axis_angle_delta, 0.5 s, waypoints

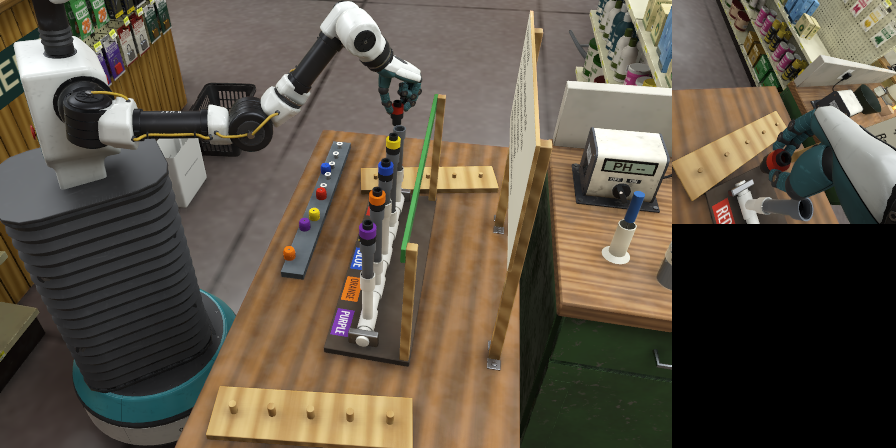R 658 -407 256, 0 0 -100, 100 -1 0, 20, tips 14 27 124, 24 63 126, 6 63 125, -10 41 57, -22 41 51. Base. Camera 31 -1376 906, 33 68 -65, 89 -46 -3

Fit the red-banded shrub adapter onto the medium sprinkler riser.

position: -3.0 -5.5 4.9; rotation: 0.01 0.98 -0.20 0.1; gripper: 0.6; thumb: 0.2 1.7 -0.5; index: -0.2 -1.1 -0.4; middle: 0.0 -0.6 -0.2; ring: 0.0 0.1 -0.1; little: 0.0 0.0 0.0
base: 0.0 0.0 0.0
